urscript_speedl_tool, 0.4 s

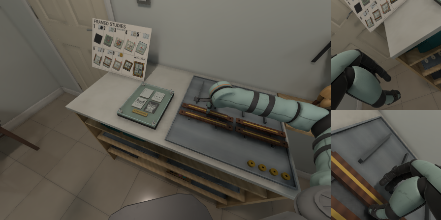R 224 464 409, 0 100 0, 38 0 93, 36, tips 13 15 104, 20 64 106, 5 64 105. L -509 336 200, 0 100 0, -5 0 -100, 11, tips 13 -23 104, 13 -56 105, 6 -36 62. Base. Head -12 42. Camera 513, 2 76 65, 100 -3 0

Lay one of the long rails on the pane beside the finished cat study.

speedl(in_tool([0.001, 0.001, 0.044, 0.00, 0.00, 0.00]), a=5) # right
rq_move(141) # right
set_thumb([0.000, 0.000, 0.000]) # right
set_index([0.000, 0.000, 0.000]) # right
set_middle([0.000, 0.000, 0.000]) # right
speedl(in_tool([0.000, 0.000, 0.000, 0.00, 0.00, 0.00]), a=5) # left
rq_move(223) # left
set_thumb([0.000, 0.000, 0.000]) # left
set_index([0.000, 0.000, 0.000]) # left
set_middle([0.000, 0.000, 0.000]) # left
set_base([0.000, 0.000, 0.000])
set_head([0.00, 0.00])
